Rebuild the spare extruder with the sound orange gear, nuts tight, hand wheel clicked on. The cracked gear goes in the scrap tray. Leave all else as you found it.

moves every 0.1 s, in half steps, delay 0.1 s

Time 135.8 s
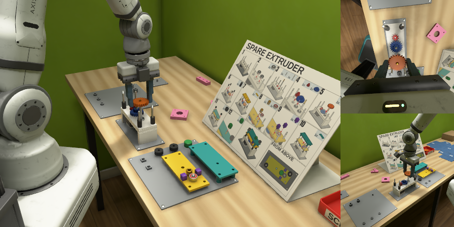C529 R478615474500600500589500545050e443483427

R500510500
R500510500
R500510500
R500512500
R500512500
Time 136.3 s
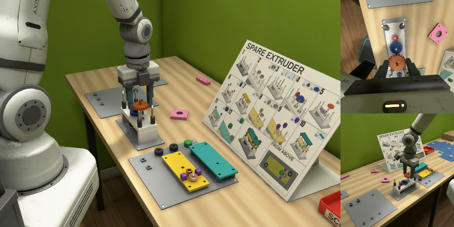C529 R478618474500600500589500545050e444484429

R500512500
R500510500
R500510500
R500510500
R500512500
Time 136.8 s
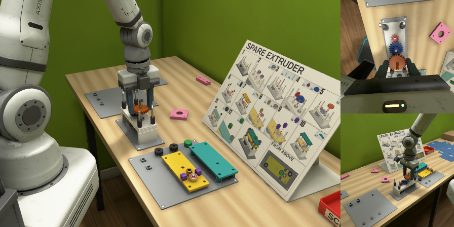C529 R478621474500600500589500545050e446485432

R500512498
R500512498
R500510500
R500510500
R500510500
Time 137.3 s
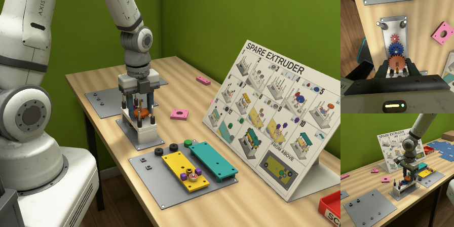C529 R478624474500600500589500545050e447487434

hold
R500502500
hold
hold
R500502500500502500515
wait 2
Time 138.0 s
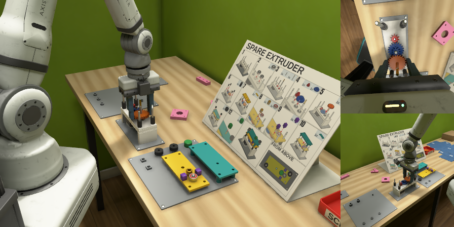C529 R478625474500600500589500545050e448487435

R500500500
hold
hold
R500486500
R500464500
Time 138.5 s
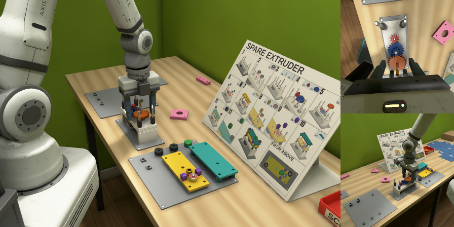C529 R478625474500600500590500544065e448487435

R500438500
R500422500
R504426494500500502508
R511448482
R523474463500500500500
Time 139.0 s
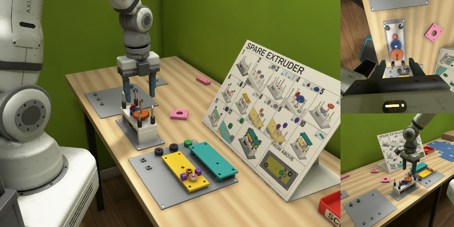C529 R478609473500600500590500545065e441482424

R538490441
R551498422
R560500410
R564500404
R564500402
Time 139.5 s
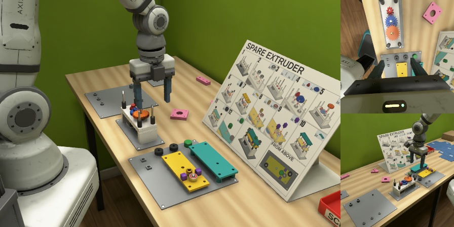C529 R490607455500600501590500545073e440480416

R564500402
R564502404498498498500
R560514410
R553536420
R540558438498500500500
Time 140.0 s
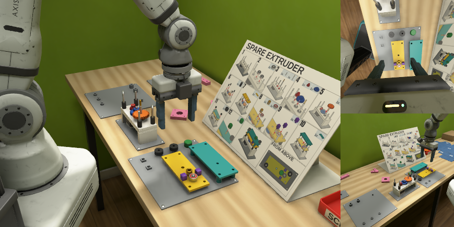C529 R505609431500600501589500545073e446480409

R526578461
R513586482
R506584494
R502572498
R500558500
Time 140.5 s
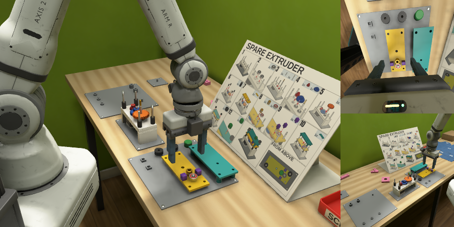C529 R510628424499600500589500545073e465487411

R498538500
hold
R500502500
hold
hold
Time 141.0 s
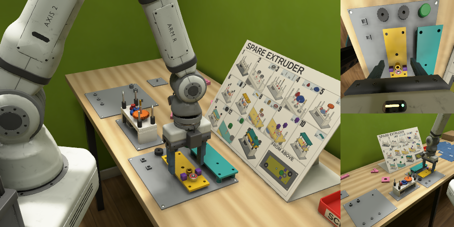C529 R510635424500600500589500545073e472492414

R500512500
R498522500
R500528500
R500524500
R500514500
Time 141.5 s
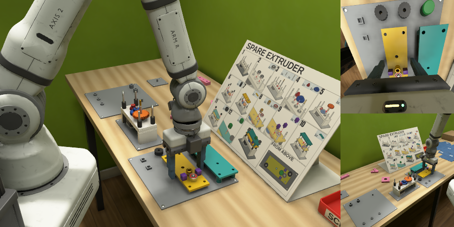C529 R510639424500600500589500545073e476494415

hold
hold
R498500500500500500460
R500500500500500500460
R500500500500500500460
R500500500500500500460
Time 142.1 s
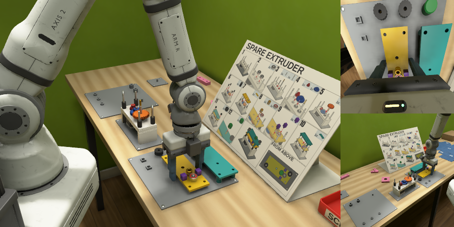C529 R510641424500600500589500545061e477495415

R500500500500500500490
R500500500500500500490
R500500500500500500490
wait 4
R500484500
R500466500
R498454500
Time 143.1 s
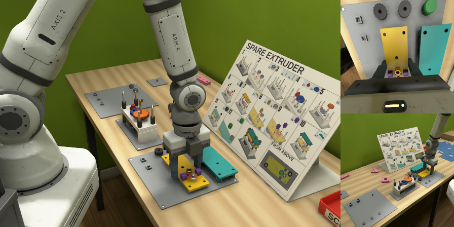C529 R510640424500600500589500545057e476494415

R498450500
R500442500
R500436500
R500434502
R498434504
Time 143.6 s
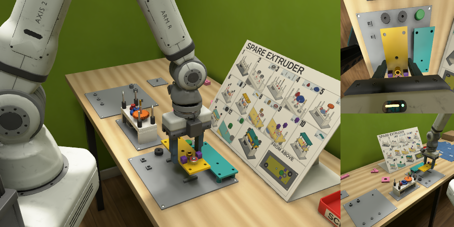C529 R510626424500600500589500545057e464487411

R491436514
R485440523
R477454537
R470466545
R466480553
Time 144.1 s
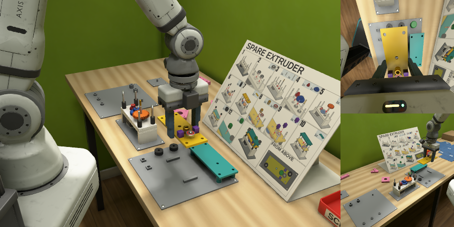C529 R507610429500600500589500545057e449481409

R464490555
R464498557
R466498557
R466498557
R464500557
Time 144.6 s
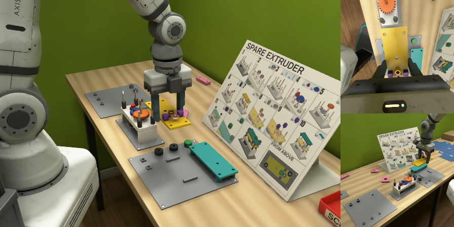C529 R498608443500600499589500545057e443480412

R464500557
R464500557
R464500557
R464500557
R464498557
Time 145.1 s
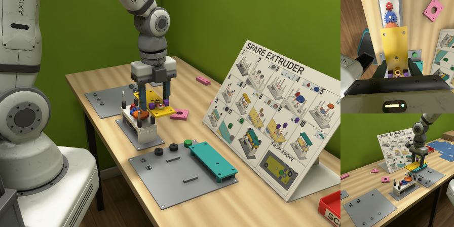C529 R488608458500600499589500545057e441480416

R464498557
R464500557
R464500555
R470502545
R477504535
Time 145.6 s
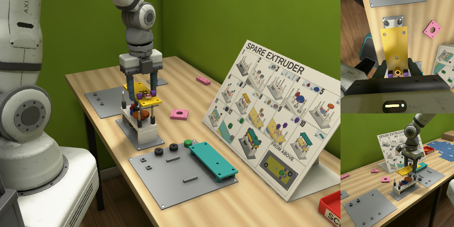C529 R479608473500600499589500545057e440481422

R485514521
R494520510
R498516502
hold
hold
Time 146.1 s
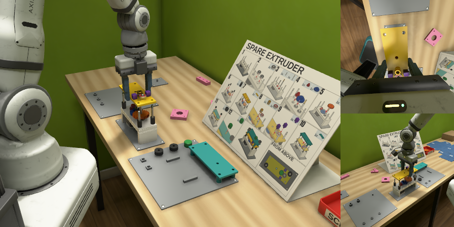C529 R476611478500600500589500545057e441483427

R500498500
hold
R500504500
R500508500
R500512500
R500510502
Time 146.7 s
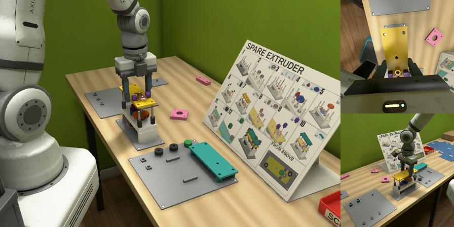C529 R476612478500600500589500545057e441483428

R500510500
R500510500
R500512500
R500512500
R500510500
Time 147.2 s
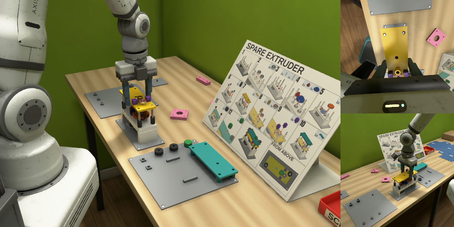C529 R476616478500600500589500545057e443484430

R500510500
R500510500
R500512500
R500512500
R500512500
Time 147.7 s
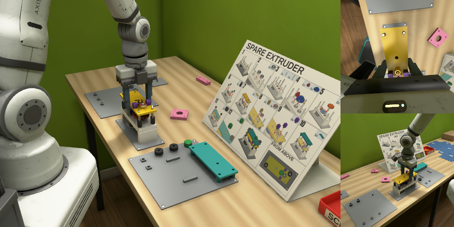C529 R476619478500600500589500545057e444485432

R500510500
R500510500
R500510500
R500512500
R500512500
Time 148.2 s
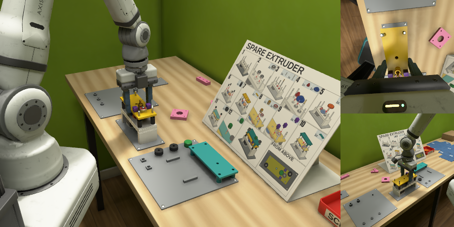C529 R476622478500600500589500545057e446486434

R500510500
hold
R500502500
hold
hold
R500500500
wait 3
R500500500500500500516
hold
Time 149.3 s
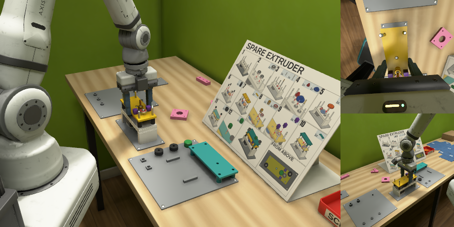C529 R476623478500600500589500545057e447487435

hold
hold
R500490500
R500468500
R500446500
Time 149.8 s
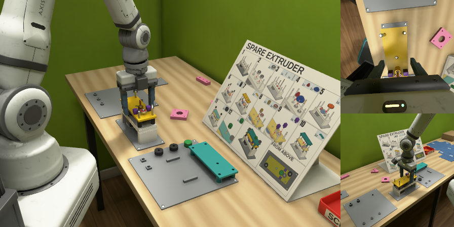C529 R476622478500600500589500545073e446487435

R500428498
R506430494
R519452485
R539478469
R562492450
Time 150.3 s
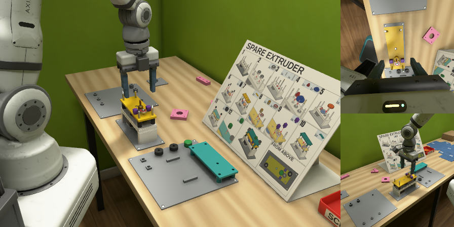C529 R478607476500600500589500545073e440482424

R579498435
R587500427
R591502427
R593500426
R593500426
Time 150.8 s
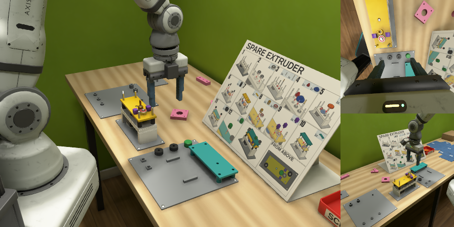C529 R499607459500600500589500545073e446482419

R591500425
R589506427
R587518429
R576538439
R556562456
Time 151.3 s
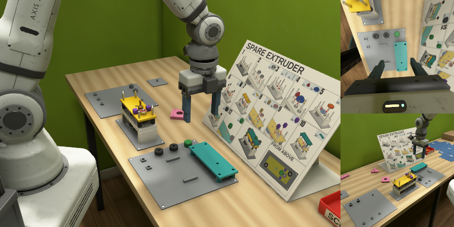C529 R522609440499600500589500545073e458485415

R533578473
R514584489
R506578496
R502564500
R500544500
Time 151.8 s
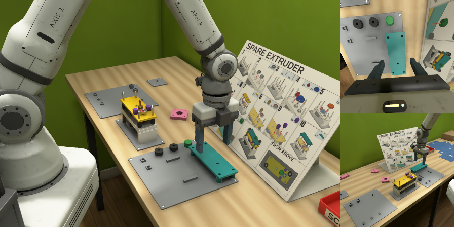C529 R528628435500600500589500545073e475494417

R498522500
hold
hold
hold
R500510500
R500522500
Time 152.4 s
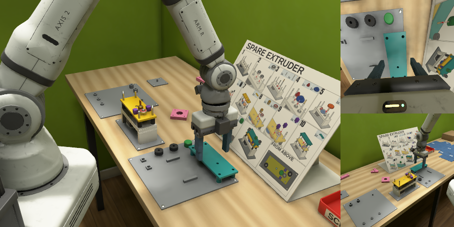C529 R528633435500600500589500545073e478497419

R498528500
R498526500
hold
R500506500
hold
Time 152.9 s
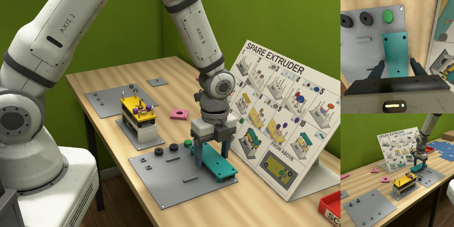C529 R528638435500600500589500545073e482500420

R500500500500500500460
R500498500500500500460
R500498500500500500460
R500500500500500500460
R500500500500500500460
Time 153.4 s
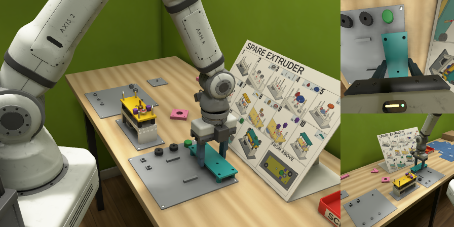C529 R528638435500600500589500545057e482500420

R500500500500500500490
R500500500500500500490
R500500500500500500490
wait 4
R500476500
R500448500
R500416500
R498396500
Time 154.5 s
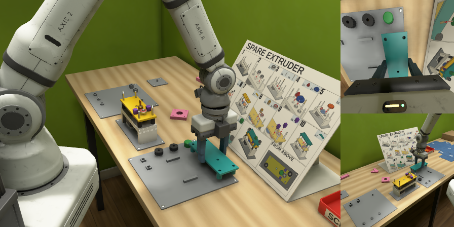C529 R528633435500600500589500545057e479497419

R492388506
R481392513
R463414533
R442438552
R423468565
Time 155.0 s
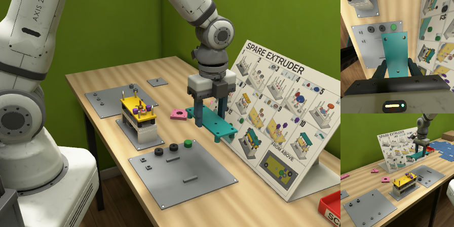C529 R524607438500600500589500545057e459485414

R415488573
R411500575
R409502577
R409500575
R411500575
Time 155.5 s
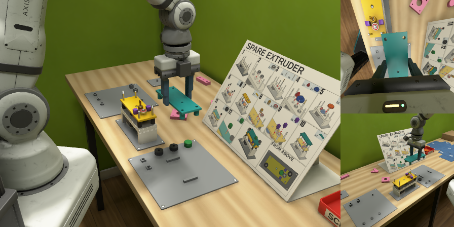C529 R502603456501600499589500545057e446482417

R411500577
R413502575502500502500
R421502565
R436506554
R459516534
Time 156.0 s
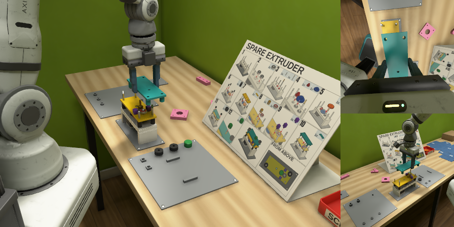C529 R480603475501600500589500545057e438481421

R481524517
R496518506
hold
hold
hold
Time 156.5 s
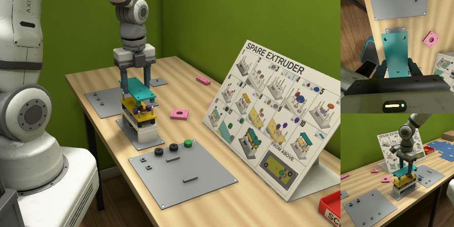C529 R475607480500600500589500545057e439482425

R500500500
R500504500
R500508500
R500512500
R500512500
R500510500
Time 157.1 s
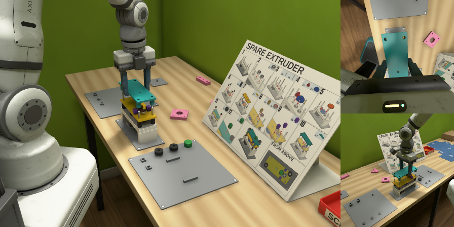C529 R475609480500600500589500545057e439482426

R500510500
R500512500
R500512500
R500510500
R500510500
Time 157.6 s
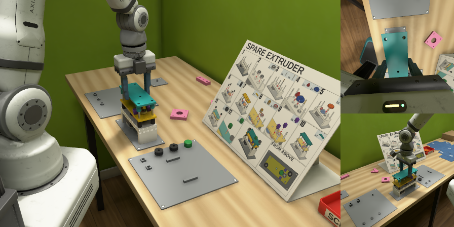C529 R475612480500600500589500545057e441483428

R500512500
R500512500
R500510500
R500510500
R500510500
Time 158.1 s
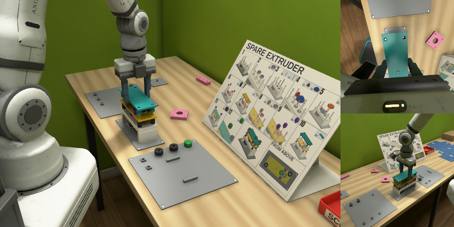C529 R475614480500600500589500545057e442484430

R500510500
R500510500
R500510500
R500508500
hold
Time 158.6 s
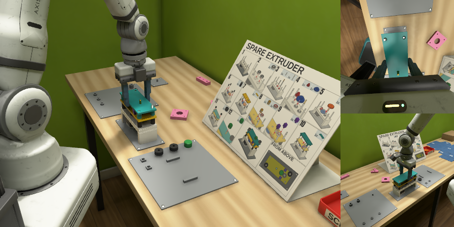C529 R475617480500600500589500545057e443485432

hold
R500502500500500500516
hold
hold
hold
R498498500
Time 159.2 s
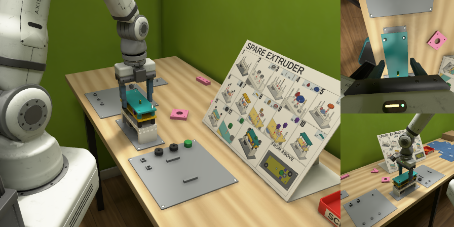C529 R475618480500600500589500545073e443485432

R498482500
R500462500500500500466
R502450496
R504450490
R513466474
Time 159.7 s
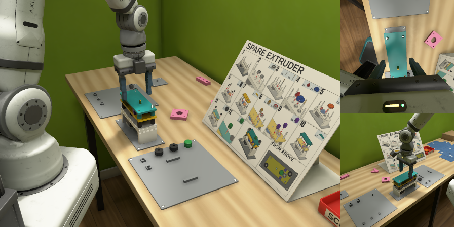C529 R475610480500600500589500545063e441483428

R524484455
R537498433
R545500418
R548504408
R548510408
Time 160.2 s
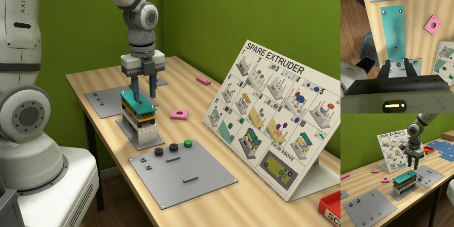C529 R483607464500600500589500545039e439481419

R543530420
R534550437
R522568459
R513578478
R504580492
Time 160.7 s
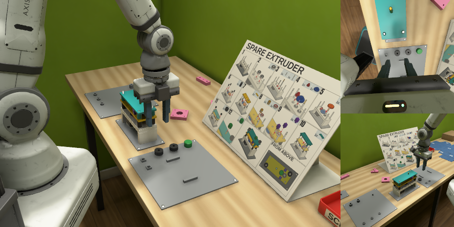C529 R491618448500600500589500545039e447482417

R502574498
R500560500
R500546500
R500526500
R500510500
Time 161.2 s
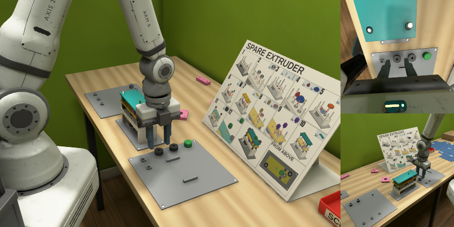C529 R492634447500600500589500545039e461489427

hold
hold
R500512500
R500524500
R500530500
